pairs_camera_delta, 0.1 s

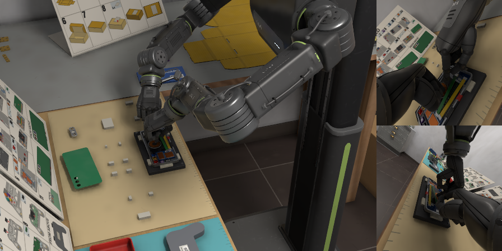R -102 3 1727, -2 92 39, -5 39 -92, 0, tips 28 66 80, 24 89 104, 5 34 54, -8 32 50, -18 32 46. L -89 40 1666, 0 79 61, 100 3 -4, 0, tips 18 -37 67, 14 -40 105, 5 -37 63, -9 -33 56, -19 -32 50. Base. Camera 1084, 0 -79 -61

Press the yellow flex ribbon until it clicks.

R: position x=+0 y=+0 z=+0 thumb thumb_x=+0 thumb_y=+0 thumb_z=+0 index index_x=+0 index_y=+3 index_z=-2 middle middle_x=+0 middle_y=+0 middle_z=+0 ring ring_x=+0 ring_y=+0 ring_z=+0 little little_x=+0 little_y=-1 little_z=+1 | L: position x=+0 y=+2 z=+1 rotation rx=-0.1 ry=+0.0 rz=-0.1 thumb thumb_x=+0 thumb_y=+0 thumb_z=+0 index index_x=-1 index_y=-2 index_z=+1 middle middle_x=+0 middle_y=+0 middle_z=+0 ring ring_x=+0 ring_y=+0 ring_z=+0 little little_x=+0 little_y=+0 little_z=+0 | base forward=+0 left=+0 turn_left=+0.0
